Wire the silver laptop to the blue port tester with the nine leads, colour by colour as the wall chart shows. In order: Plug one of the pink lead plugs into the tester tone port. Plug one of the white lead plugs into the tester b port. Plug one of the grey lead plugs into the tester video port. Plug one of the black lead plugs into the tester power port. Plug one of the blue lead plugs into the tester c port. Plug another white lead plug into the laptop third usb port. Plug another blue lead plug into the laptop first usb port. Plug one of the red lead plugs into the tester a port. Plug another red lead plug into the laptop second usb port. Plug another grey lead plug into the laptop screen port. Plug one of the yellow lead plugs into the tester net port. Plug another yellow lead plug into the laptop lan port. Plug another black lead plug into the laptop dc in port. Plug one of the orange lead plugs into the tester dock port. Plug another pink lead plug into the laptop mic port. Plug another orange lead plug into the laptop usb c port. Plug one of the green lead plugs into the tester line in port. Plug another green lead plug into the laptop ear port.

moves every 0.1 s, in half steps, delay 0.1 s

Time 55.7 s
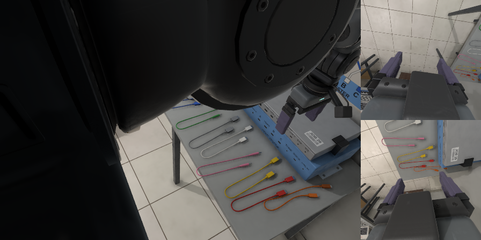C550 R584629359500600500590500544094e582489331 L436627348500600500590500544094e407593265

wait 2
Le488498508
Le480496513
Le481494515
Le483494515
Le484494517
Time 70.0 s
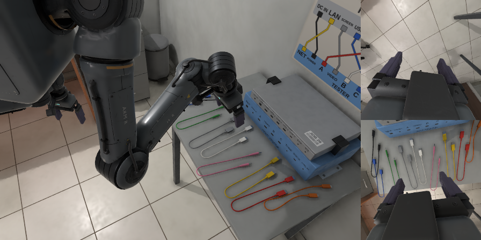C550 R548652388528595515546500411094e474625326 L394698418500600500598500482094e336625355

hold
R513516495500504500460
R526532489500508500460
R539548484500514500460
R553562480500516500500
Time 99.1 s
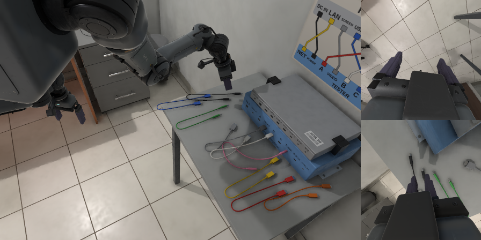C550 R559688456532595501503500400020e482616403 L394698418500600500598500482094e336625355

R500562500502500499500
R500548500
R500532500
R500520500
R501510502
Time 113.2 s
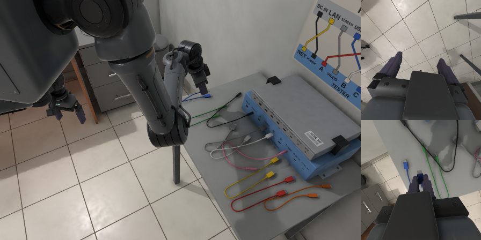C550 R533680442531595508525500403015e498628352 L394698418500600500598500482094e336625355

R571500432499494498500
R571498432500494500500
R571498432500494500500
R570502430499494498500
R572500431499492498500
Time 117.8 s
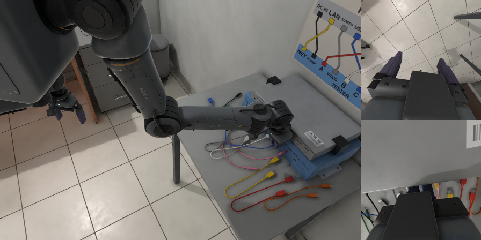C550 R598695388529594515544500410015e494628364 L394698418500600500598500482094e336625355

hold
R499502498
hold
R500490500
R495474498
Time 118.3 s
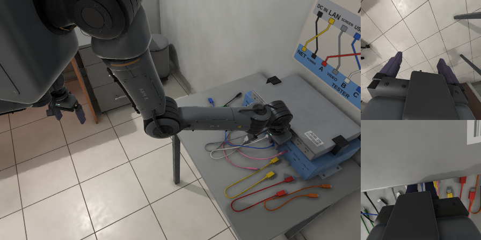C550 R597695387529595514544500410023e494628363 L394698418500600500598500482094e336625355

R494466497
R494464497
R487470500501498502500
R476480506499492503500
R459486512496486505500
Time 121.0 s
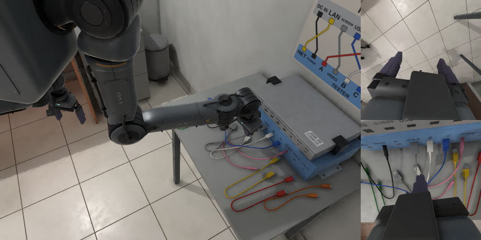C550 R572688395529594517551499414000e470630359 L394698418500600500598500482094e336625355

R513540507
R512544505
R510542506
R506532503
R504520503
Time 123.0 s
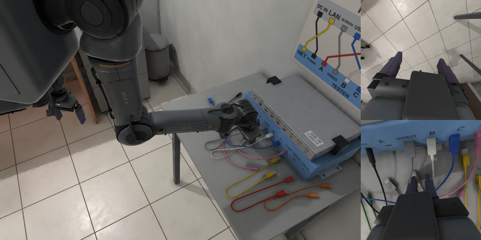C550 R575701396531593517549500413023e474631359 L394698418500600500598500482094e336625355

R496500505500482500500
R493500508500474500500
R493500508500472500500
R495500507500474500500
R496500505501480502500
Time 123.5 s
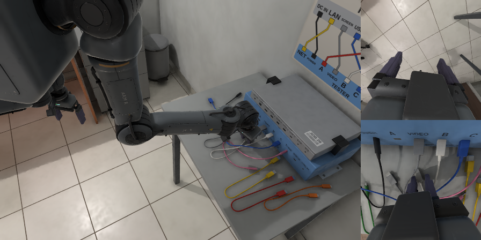C550 R574701398528593522564499423023e475631359 L394698418500600500598500482094e336625355

R496500505501488502500
R496504502500494500500
R498512501
R500514500
R502510499
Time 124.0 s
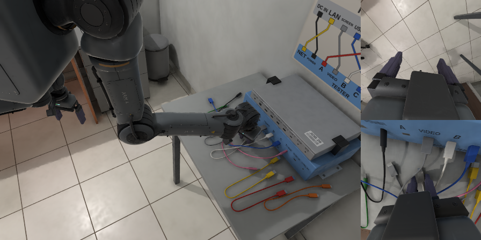C550 R573703399525594525572500431023e476631359 L394698418500600500598500482094e336625355

hold
R500502500
hold
hold
hold
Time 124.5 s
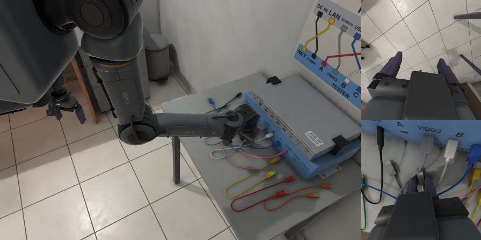C550 R573704399525594525572500431023e477631359 L394698418500600500598500482094e336625355

hold
R500500500500500500477
hold
hold
hold
hold
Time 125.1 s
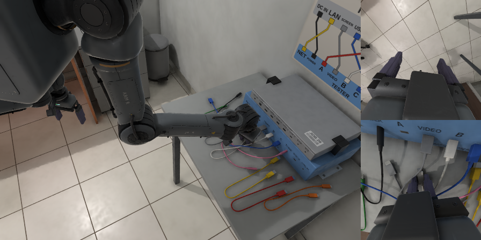C550 R573704399525594525572500431016e477631359 L394698418500600500598500482094e336625355

hold
hold
R501500497500504500500
R500496496500510500500
R501494493500518500500
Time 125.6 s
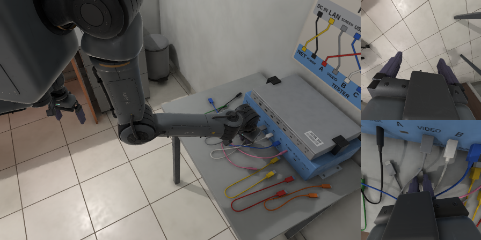C550 R573704398525594525571500430015e477631359 L394698418500600500598500482094e336625355

R502492490500528500500
R502492490500530500500
R502490490500530500500
R501490493500524500500
R502492495500518500500
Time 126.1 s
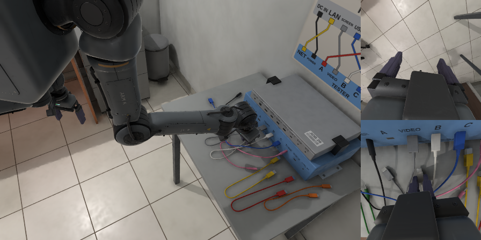C550 R574702396530594519552500415015e473631359 L394698418500600500598500482094e336625355

R500480496500512500500
R500458496
R501436497
R500418500
R502410499
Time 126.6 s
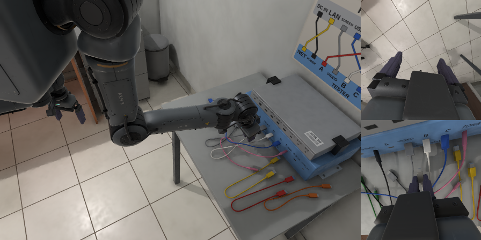C550 R574692395532593516544500410015e471630358 L394698418500600500598500482094e336625355

R504412498
R518430491
R541454479
R559474470
R565490464
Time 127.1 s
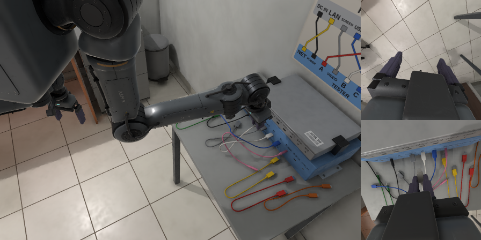C550 R578672392532593516544500410015e473630362 L394698418500600500598500482094e336625355

R557508471
R540524482
R523528493
R511524499499500498500
R504514500
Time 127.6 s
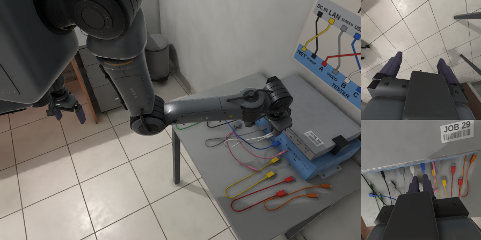C550 R591675386531594516544500410015e485630366 L394698418500600500598500482094e336625355

R500506500
R500502500
hold
hold
hold
R505500502497500504500
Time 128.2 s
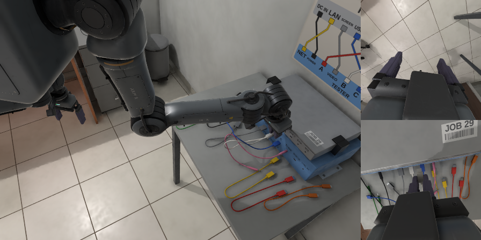C550 R592677386532593516544500410015e485630365 L394698418500600500598500482094e336625355

R509500504497500506500
R512498505
R510500506
R510500506
R515496508501500497500
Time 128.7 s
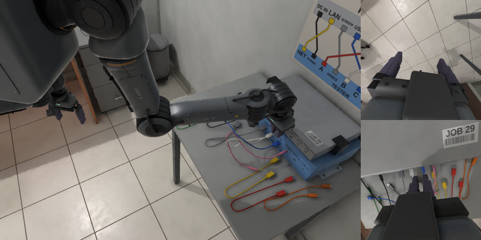C550 R594677387529595514544500410015e489629365 L394698418500600500598500482094e336625355

R521494510
R523492510503500496500
R524492512503500494500
R527490513
hold
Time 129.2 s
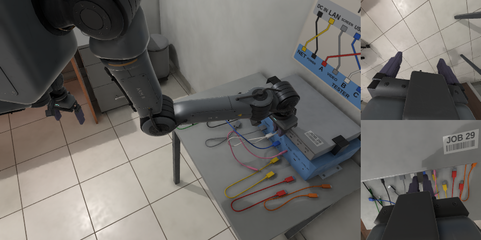C550 R596677389529595514544500410015e492629366 L393698417500600500598500482094e336625355

R520490508
R509494504500500496500
R500500500499500498500
R496502497500500500500
hold
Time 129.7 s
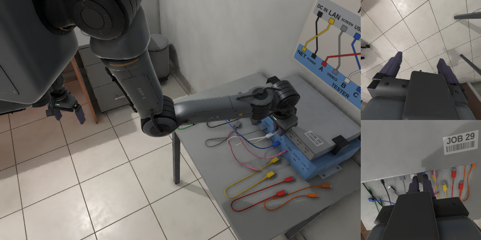C550 R596677389529595513544499410015e491629365 L394698418500600500598500482094e336625355

R495502498
hold
hold
R495502498499500503510
R495502498499500503508
hold
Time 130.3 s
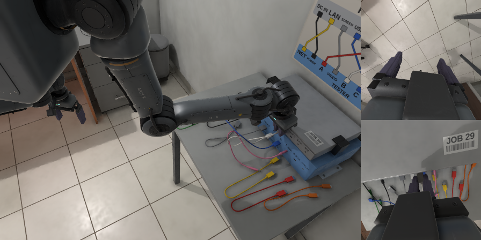C550 R596677389530595514544499410015e491629365 L394698418500600500598500482094e336625355

hold
hold
R499500498
R502496499
R496482497
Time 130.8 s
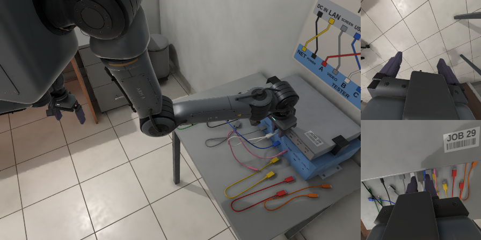C550 R596677388529595514544500410023e491629365 L394698418500600500598500482094e336625355

R492466497500498500500
R489468501500496500500
R488478506500494500500
R483488515498484501500
R478494523498474501500
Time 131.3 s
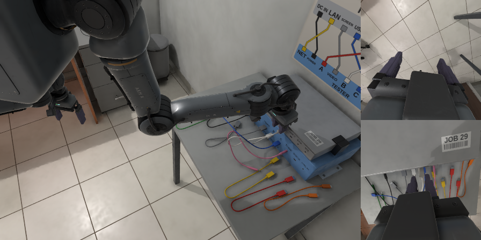C550 R593670388529595514546499411023e489629366 L394698418500600500598500482094e336625355

R473498530498470501500
R468502534496466502500
R468502534496464502500
R468500534496464502500
R466500534496464502500
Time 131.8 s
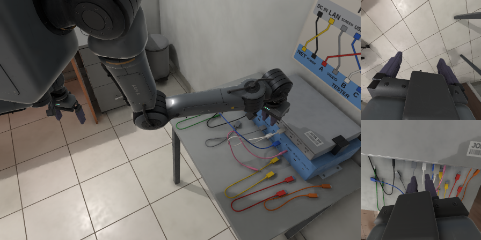C550 R586670397523595519570498429023e485629371 L394698418500600500598500482094e336625355

R466502534498464501500
R466502534498464501500
R466502535496464502500
R466500535496464502500
R466502534498464501500
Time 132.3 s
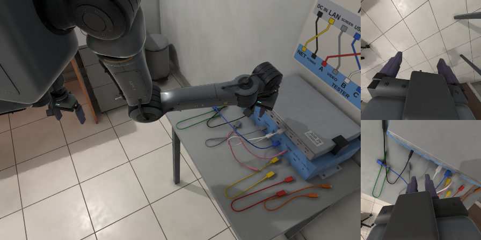C550 R576670406514596523591497458023e482628377 L394698418500600500598500482094e336625355

R466502534498464501500
R467500533496464502500
R467500533496464502500
R466502534496466502500
R466502534496466502500
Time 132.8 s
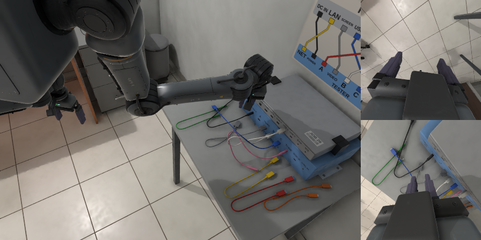C550 R566670415505597524600497492023e479627381 L394698418500600500598500482094e336625355

R466502531498464501500
R467500533498464501500
R466500534496464502500
R466502531496464502500
R470502529498466501500
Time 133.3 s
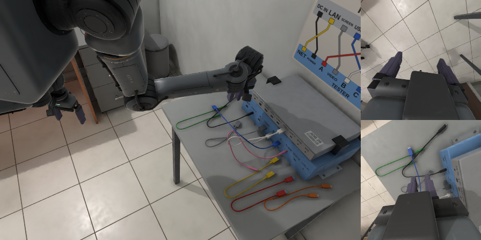C550 R556671425496598521596498527023e477626385 L394698418500600500598500482094e336625355

R474500524498472501500
R479500520498478501500
R487500514498486501500
R493500508498492501500
R497500504500496500500
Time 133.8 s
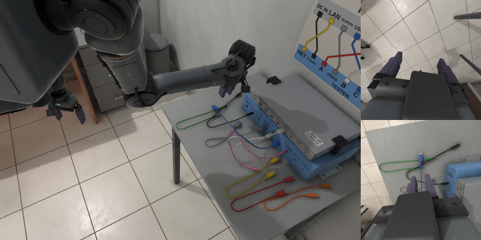C550 R550671431491598517587500549023e476625387 L394698418500600500598500482094e336625355

R498500501
hold
hold
hold
R497514508496504500500
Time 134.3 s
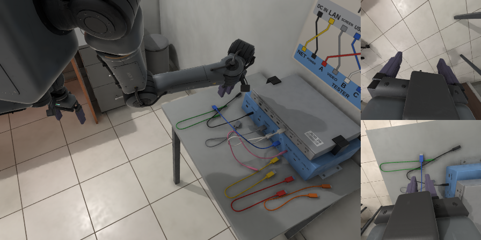C550 R549671431490598517586500551023e476625388 L394698418500600500598500482094e336625355

R492530520491508496500
R489548531485514492500
R485562537482518491500
R484564535483518493500
R485562528486516494500
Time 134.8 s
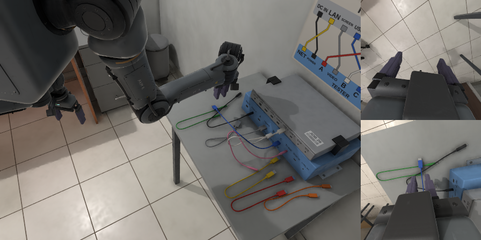C550 R546683438497600505591501541023e484628376 L394698418500600500598500482094e336625355

R491560518491510496500
R496558509
R498556505502500499500
R499550503
R500536500
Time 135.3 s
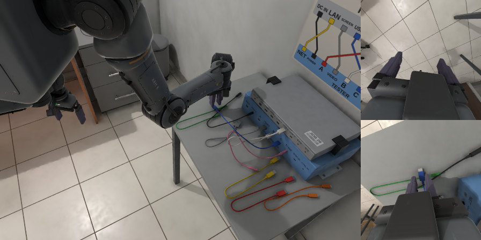C550 R545699442500600499594500535023e495627372 L394698418500600500598500482094e336625355

R501522497
R502510495
R503502494
R502500495
R501500497
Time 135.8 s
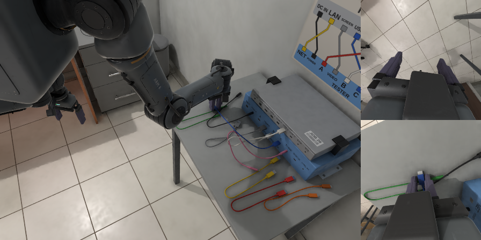C550 R545704441500600500594500535023e496627371 L394698418500600500598500482094e336625355

hold
hold
hold
hold
R500500500500500500477
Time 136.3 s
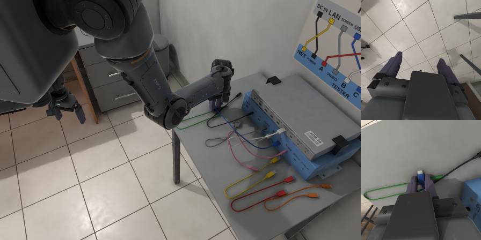C550 R545704441500600500594500535023e496627370 L394698418500600500598500482094e336625355

hold
hold
hold
hold
R500486500
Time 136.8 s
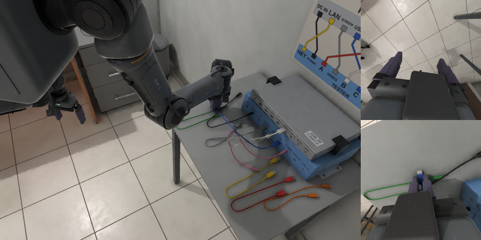C550 R545704441500600500594500535015e496627370 L394698418500600500598500482094e336625355

R500464500
R500440500
R500420500
R500410500
R502410499
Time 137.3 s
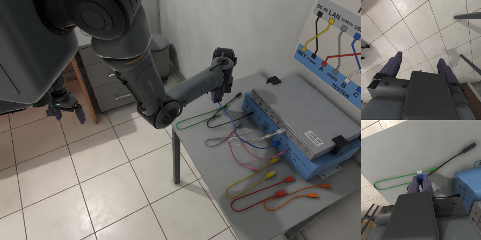C550 R545688441500600500594500535015e491628372 L394698418500600500598500482094e336625355

R506426495
R511450487498502501500
R515468485502512499500
R517480485504522498500
R519490479504530498500
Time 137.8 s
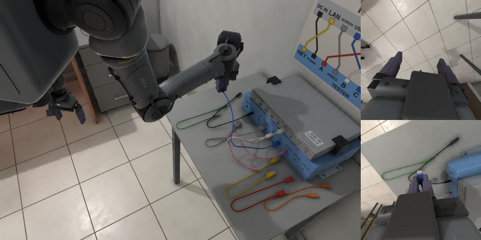C550 R548673438501600501596499529015e485628377 L394698418500600500598500482094e336625355

R524494476505534497500
R528496472507534496500
R531498468507536496500
R531500468507536496500
R533500467505536497500
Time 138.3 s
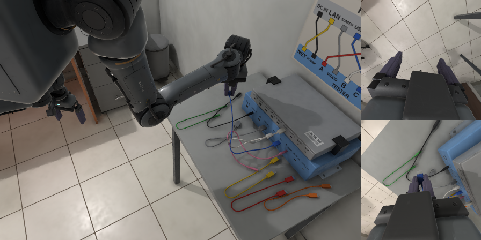C550 R555671430504600506600496496015e484629373 L394698418500600500598500482094e336625355

R533498467505536497500
R533498467507534496500
R533500467507534496500
R533502467507536496500
R533500467507536496500
